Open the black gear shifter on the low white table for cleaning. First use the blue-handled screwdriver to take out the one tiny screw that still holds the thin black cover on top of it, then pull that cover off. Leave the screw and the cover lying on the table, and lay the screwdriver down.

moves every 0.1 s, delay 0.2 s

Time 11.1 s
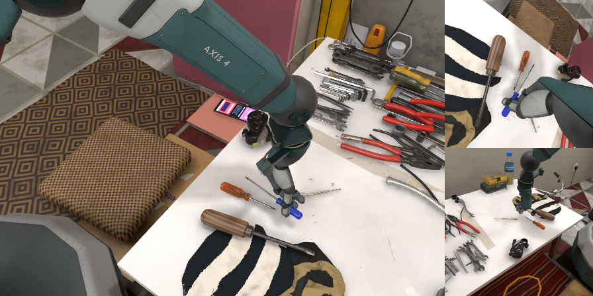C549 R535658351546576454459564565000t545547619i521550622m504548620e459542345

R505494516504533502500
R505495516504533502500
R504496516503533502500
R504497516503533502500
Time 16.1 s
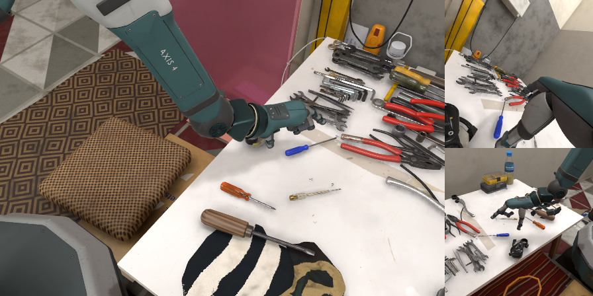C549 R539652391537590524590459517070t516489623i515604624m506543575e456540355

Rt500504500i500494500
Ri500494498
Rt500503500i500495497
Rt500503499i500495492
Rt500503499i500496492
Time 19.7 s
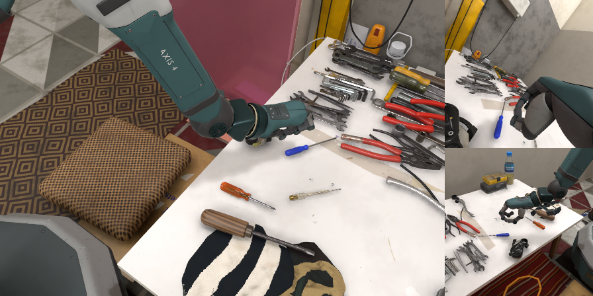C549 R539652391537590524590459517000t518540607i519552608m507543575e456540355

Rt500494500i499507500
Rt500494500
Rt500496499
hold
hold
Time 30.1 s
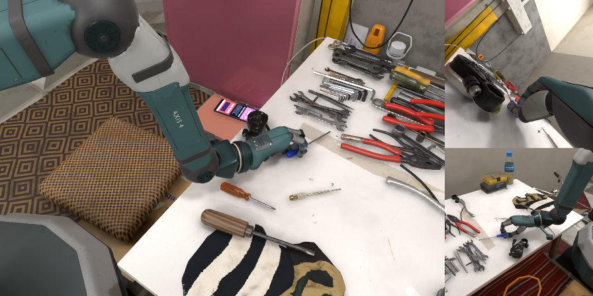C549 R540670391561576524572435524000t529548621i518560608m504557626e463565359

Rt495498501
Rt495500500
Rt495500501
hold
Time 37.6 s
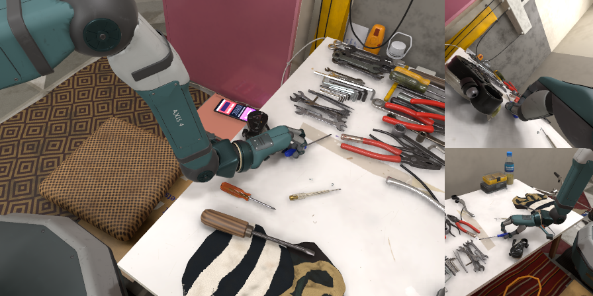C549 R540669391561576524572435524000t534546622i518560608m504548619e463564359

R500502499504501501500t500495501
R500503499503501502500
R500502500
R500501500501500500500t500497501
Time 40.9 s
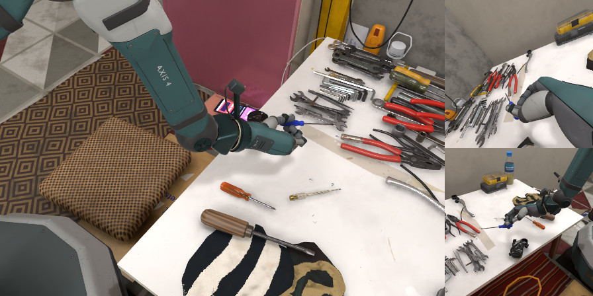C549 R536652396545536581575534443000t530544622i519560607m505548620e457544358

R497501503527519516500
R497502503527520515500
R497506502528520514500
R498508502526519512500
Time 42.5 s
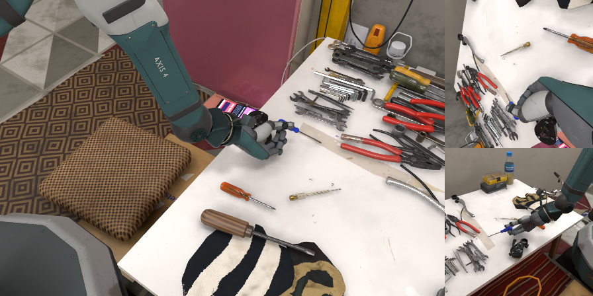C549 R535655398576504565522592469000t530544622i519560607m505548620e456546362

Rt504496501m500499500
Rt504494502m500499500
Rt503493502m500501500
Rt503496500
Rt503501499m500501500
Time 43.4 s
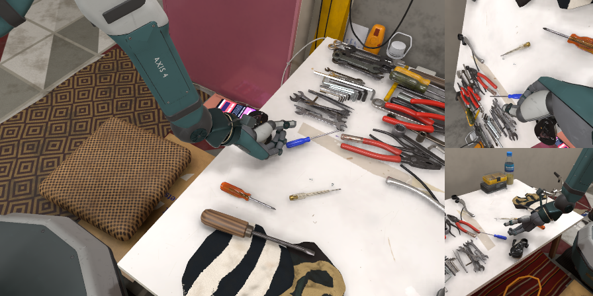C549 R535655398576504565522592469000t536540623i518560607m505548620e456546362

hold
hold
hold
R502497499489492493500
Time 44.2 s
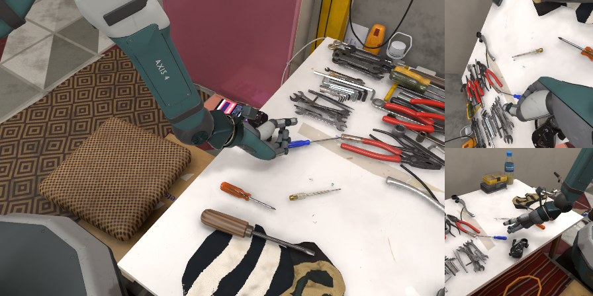C549 R536654398566509574539581455000t536541623i518560607m505548620e456546361

R506496498471482482500
R506497499470482482500
R506497500470483482500
R505497500470483482500
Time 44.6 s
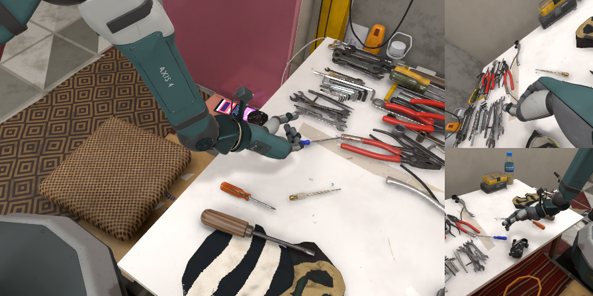C549 R537653397549529582570544443000t536541623i518560607m505548620e458547359

R505498500470484482500
R506500500470485482500
R506503501470485481500
R505505502469485481500
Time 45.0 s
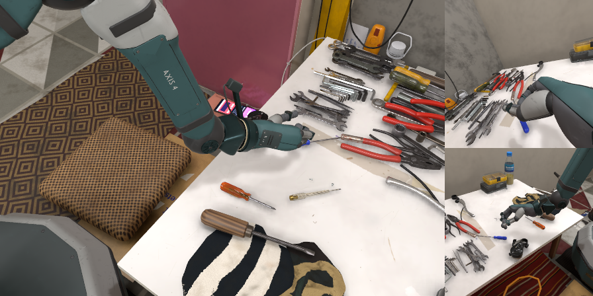C549 R539653397540553575588499453000t536541623i518560607m505548620e458547357

R504507503469486481500
R504508503469487481500
R502510503469487481500
R501513503469488480500
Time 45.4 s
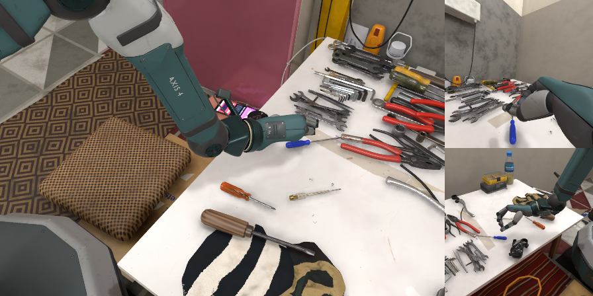C549 R542656397544571555589459482000t536541623i518560607m505548620e460551358

R499515503471489481500
R499511502482493488500
R499503501493498495500
hold
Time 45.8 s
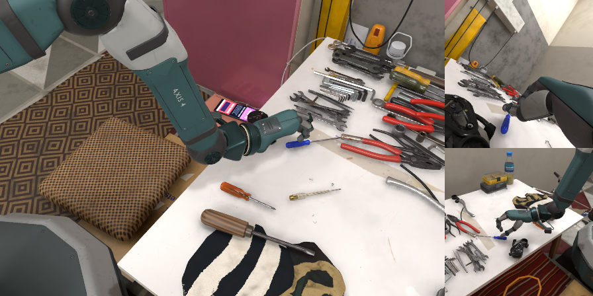C549 R543661397557576531575437518000t536541623i518560607m505548620e461557360

hold
Rt500506497
hold
hold
hold
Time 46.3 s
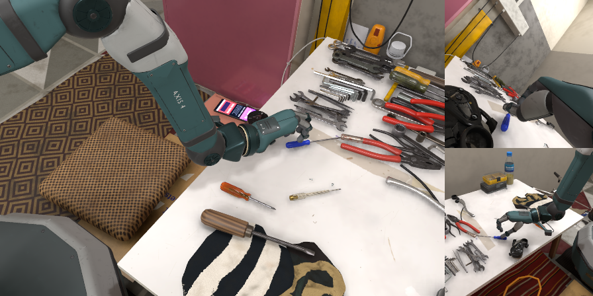C549 R542662397558576529574436520000t536544622i518560607m505548620e461558360

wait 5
R500505501499500501500t506500499
R499509501498499501500
R499507500t505500499
R500502500499500500500t504500499
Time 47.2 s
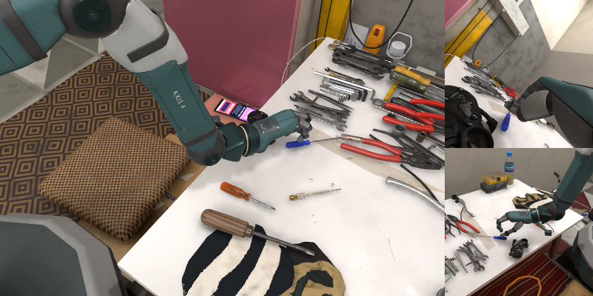C549 R542662397557577529574436521000t537547620i518560607m505548620e461559360

Rt503500499
hold
Rt498500501
Rt499500501
hold
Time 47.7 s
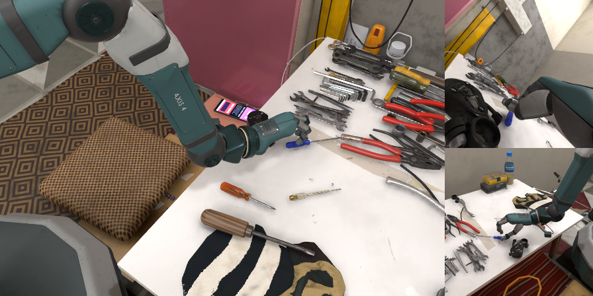C549 R542664397557577528575437522000t543547619i518560607m505548620e461560360

Rt501500500
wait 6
R500504500
R500508499
R500509499501500500500
R500508500
R500507500
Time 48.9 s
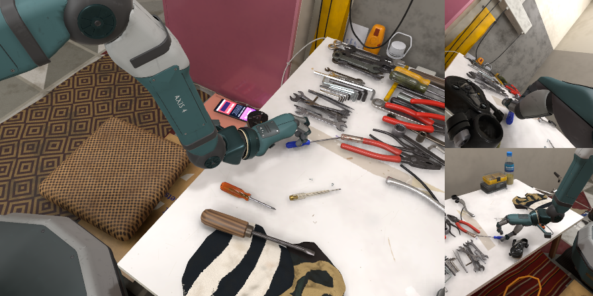C549 R542666397557577528575437522000t544547619i518560607m505548620e462561360

R499506499
hold
R500501500
hold
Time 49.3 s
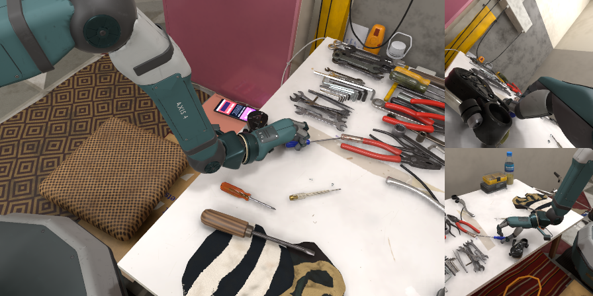C549 R542669397557577528575437521000t544547619i518560607m505548620e462564361

hold
Rt494500501
hold
Rt494500501
Rt494500501
Rt494500501
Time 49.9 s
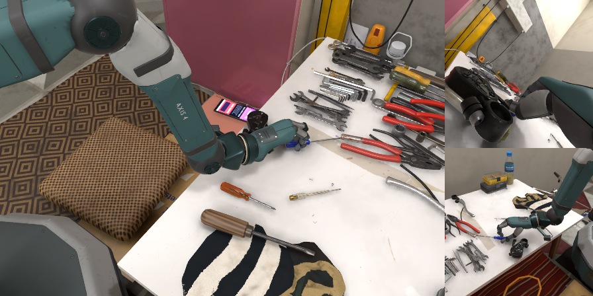C549 R542669397557577528575437521000t540547620i518560607m505548620e462565361

Rt494500501
Rt494500501
Rt494500501
Rt494500501
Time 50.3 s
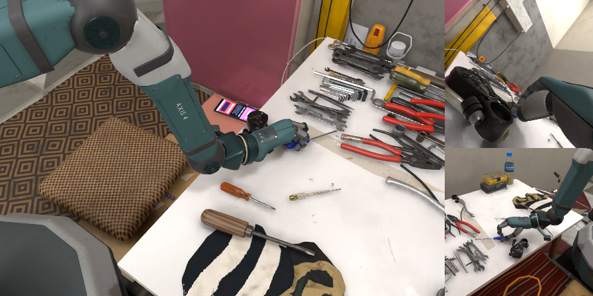C549 R542669397557577528575437521000t533547621i518560607m505548620e462565361

Rt494499501
Rt494499500
Rt494498500
hold
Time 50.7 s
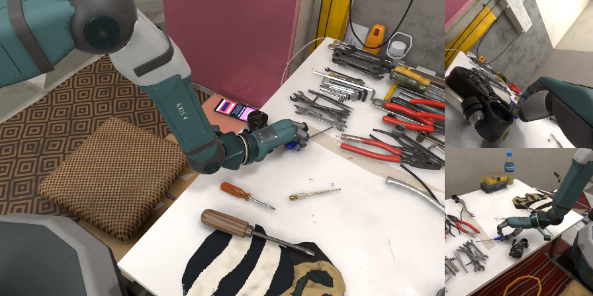C549 R542669397557577528575437521000t528547622i518560607m505548620e462565361

R500501500498499499500t495499500
R500501500496499498500
R500501501495498498500
R500501501495498498500t495499501
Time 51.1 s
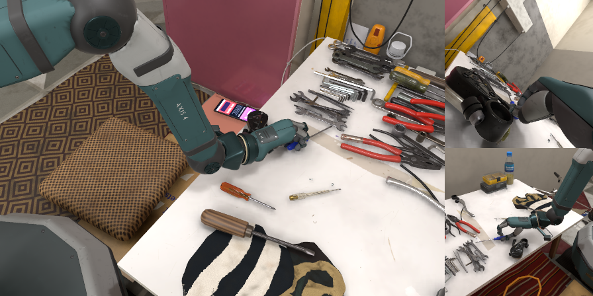C549 R542669397557577528574437522000t528546621i518560607m504548620e462565361

hold
hold
Rt500499501
hold
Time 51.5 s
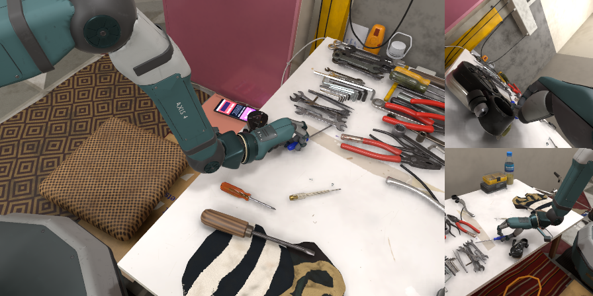C549 R542669397559577524572436528000t529547621i518560607m504549621e462564361

Rt500499501
Rt500498501
hold
Rm500499500
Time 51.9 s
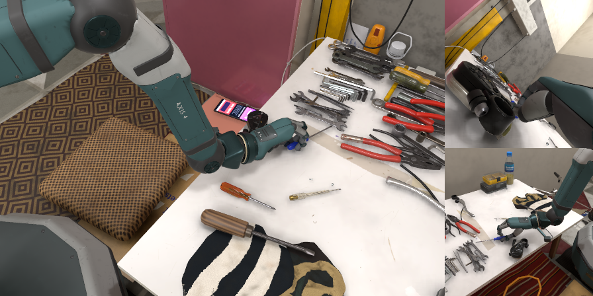C549 R542669397559577524572436528000t531548621i518560607m504549621e462565361

hold
Rm501500500
Rm501500500
Rm500500499
Rm500499500
Rm500500501
R499497499499500501500t499497501m500500501
R495477493497501508500
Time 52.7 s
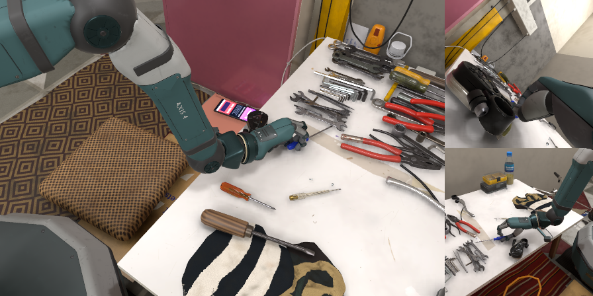C549 R542669397559577524572436528000t532548621i518560608m505549621e462565361

R489456485495502517500t499498501
R480451478494504525500t500501500
R474460473494506530500
R473467470493507532500t500501500
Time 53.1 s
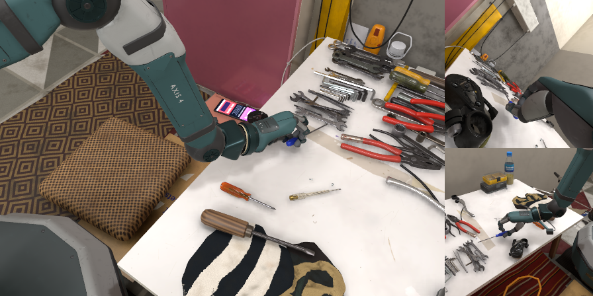C549 R540661394550584520579446529000t532545622i518560607m504549622e459551359

R477470471492507532500
R483473472492507533500
R489476473491507533500
R495480474491507532500
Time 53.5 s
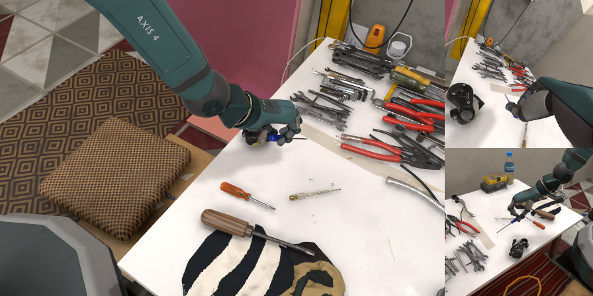C549 R527647382511599510596487524000t532546622i518560607m504549622e448526351

R499485474492507532500
R503491475492506532500
R506496476492505532500
R509503479493505532500
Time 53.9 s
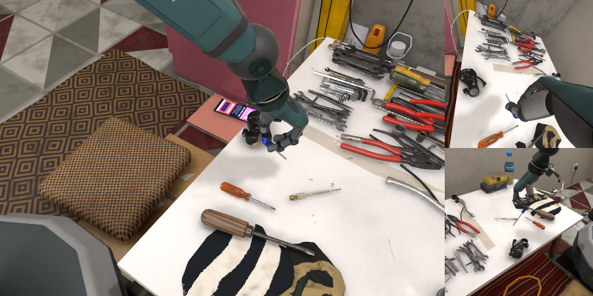C549 R522639371466594500593533513000t532546622i518560607m504549622e447524346

R512509482493504530500
R511514487495503525500
R508515491496502518500
R504510496498501510500
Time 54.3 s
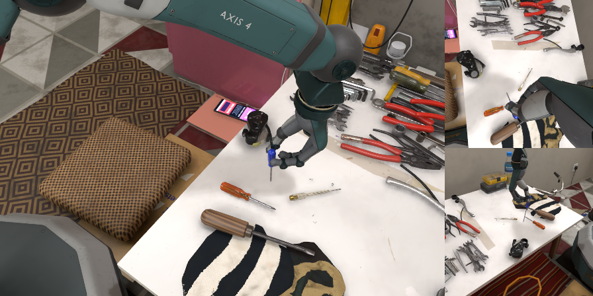C549 R524638363433574495574567503000t532546622i518560607m504549622e461546345

hold
hold
hold
R500502500t501500500
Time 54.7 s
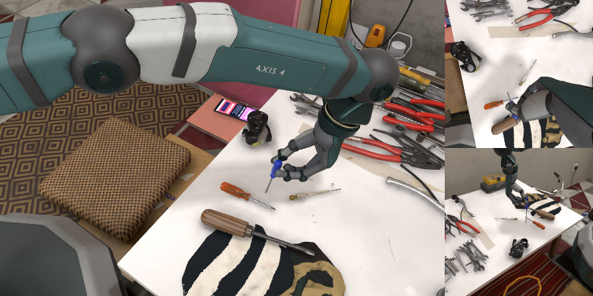C549 R526642360418557494557582498000t532546622i518560607m504549622e467567345

R500503500
R500504500
R500504500
Rt499499501
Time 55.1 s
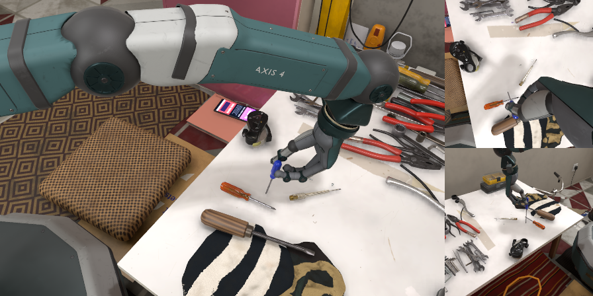C549 R526643360418557494557582498000t533546622i518560607m504549622e467568345

Rt498500501
hold
hold
Rt500498499
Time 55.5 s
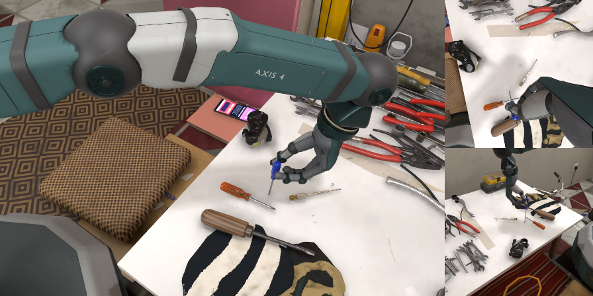C549 R526644360418557494557582498000t533546622i518560607m504549622e467568345

hold
hold
Rt500500499
Rt501501500
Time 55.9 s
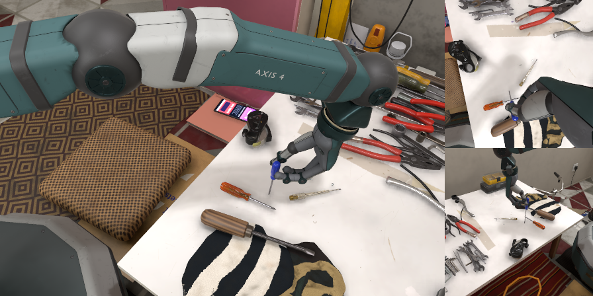C549 R526644360418557494557582498000t532545622i518560607m504549622e467568345

hold
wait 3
R499500499497509499500
R499500498495517498500
R499499497494521498500
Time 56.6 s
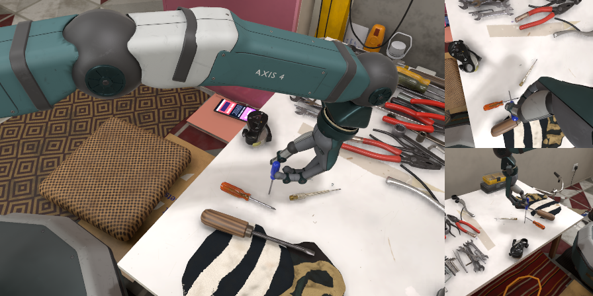C549 R526644360418557494557582498000t533545622i518560607m504549622e467568345

R499499497494521498500
R499499497494521498500
R499499498494521498500
R498499498494521499500
